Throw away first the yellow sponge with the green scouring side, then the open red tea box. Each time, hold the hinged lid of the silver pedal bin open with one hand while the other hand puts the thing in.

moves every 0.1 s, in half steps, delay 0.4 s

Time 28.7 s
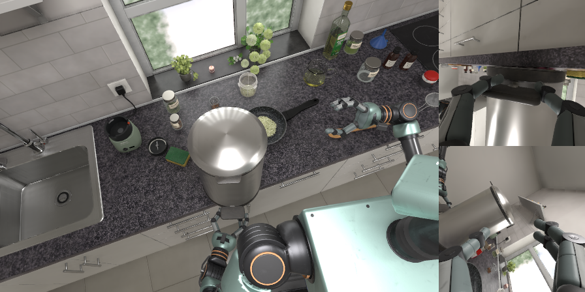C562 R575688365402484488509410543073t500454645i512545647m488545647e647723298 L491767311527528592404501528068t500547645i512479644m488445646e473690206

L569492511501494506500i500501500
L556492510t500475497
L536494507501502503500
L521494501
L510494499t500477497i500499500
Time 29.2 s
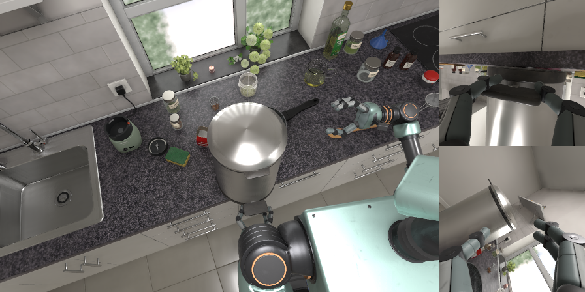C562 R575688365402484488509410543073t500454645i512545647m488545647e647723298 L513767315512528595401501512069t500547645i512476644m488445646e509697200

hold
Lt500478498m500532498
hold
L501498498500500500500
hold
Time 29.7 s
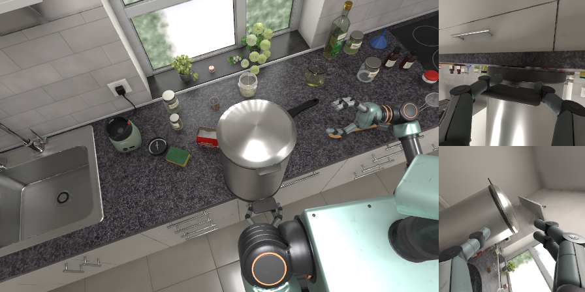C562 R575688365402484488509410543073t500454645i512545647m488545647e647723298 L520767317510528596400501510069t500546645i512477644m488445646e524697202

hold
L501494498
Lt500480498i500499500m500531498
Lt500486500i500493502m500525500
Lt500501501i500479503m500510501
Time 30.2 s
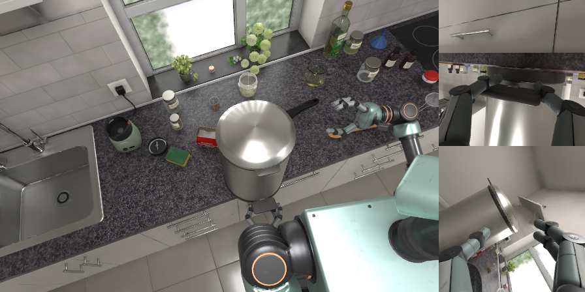C562 R576688365402484488509410543073t500454645i512545647m488545647e647723298 L520768317509528596400503509068t500546645i512476644m488445646e524698203

Lt500513501i500468503m500498501
Lt500515500i500471500m500495500
Lt500514499i500481499m500494500
Lt500507499i500491499
Lt500501500m500499500
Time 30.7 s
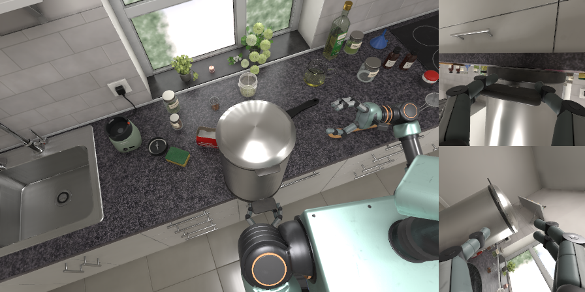C562 R575688365402484488509410543073t500454645i512545647m488545647e647723298 L520768316509528596400502509082t500551646i512459648m488445647e524698202

Lt500498500i500499500
hold
hold
hold
hold
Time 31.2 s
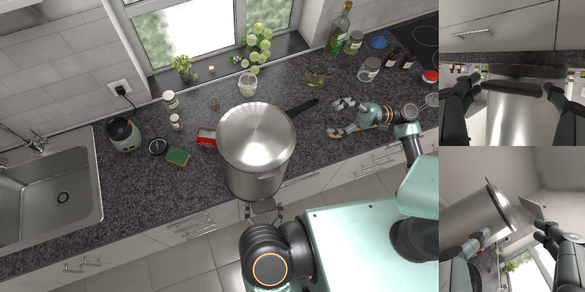C562 R576688365402484488509410543073t500454645i512545647m488545647e647723298 L520767317510528596401501510105t500561645i512440647m488440647e524698202

hold
L498502499501502503500
L496502500502504504500
L496502500
hold
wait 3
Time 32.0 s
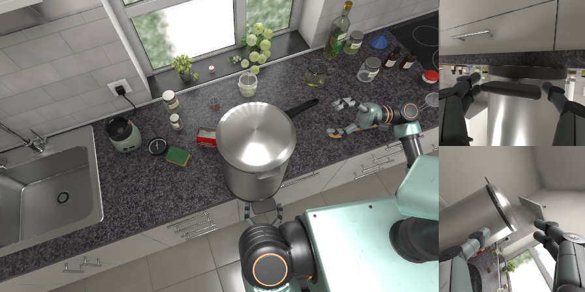C562 R576688365402484488509410543073t500454645i512545647m488545647e647723298 L520768317511527596401499512104t500561645i512440647m488440647e522698203

R498492499e500492500 Le498496503
R498482499e500484500 Le497492508
R498474499e502474501 Le495488511
R499468497e503468499 L501502498e496486514
R501464498e503464499 Le495484516
R501462498e500464500 Le494484517
R498462499e500464500 L498498499e494482517
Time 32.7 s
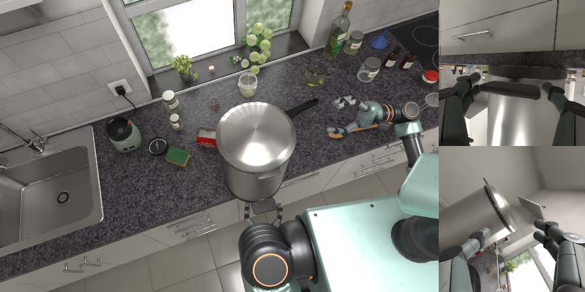C562 R576685365402484488509410543073t500454645i512545647m488545647e647720298 L520768317511527596401500512104t500561645i512440647m488440647e522697204

R498468499e498468499 Le495484516
R499476497e500476500 Le495488511
R499484497e501484498
hold
hold
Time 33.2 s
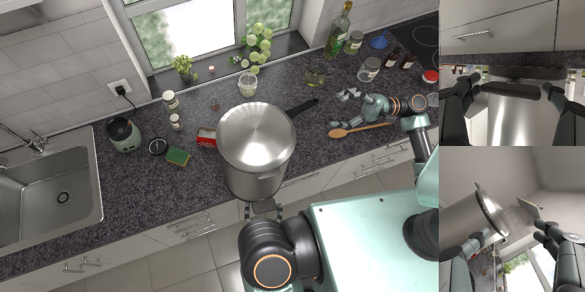C562 R576675365402484488509410543073t500454645i512545647m488545647e647711298 L520768317511527596401499512104t500561645i512440647m488440647e520692208

hold
hold
L499492483t500498500i500502500m500502500
L499486464500502500500t500494501i500504500m500504500
L495474445502504497500t500498500i500502500m500502500
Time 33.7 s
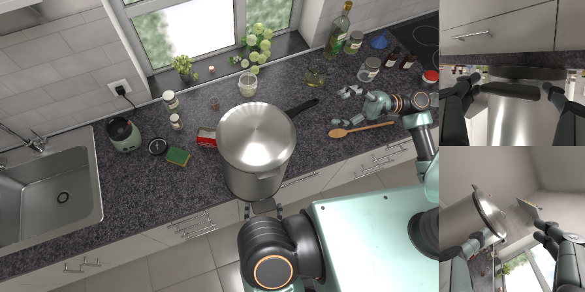C562 R576674365402484488509410543073t500454645i512545647m488545647e647709298 L520768317511527596401499512104t500561645i512440647m488440647e520691210

L489460436506506494500t500494501i500504501m500505501
L485448450511512486500t500502500i500499500m500499500
L481438474514518478500
L483436489516522475500
L490438493516522475500
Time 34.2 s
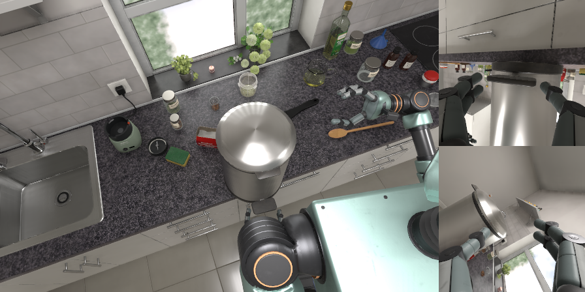C562 R576674365402484488509410543073t500454645i512545647m488545647e647709298 L519763306514526596401501515097t500557646i512443647m488443647e517685202

L496440495517522473500
L499440494517524473500
L498440496516524475500
L498440496515522474500
L498440496515522474500
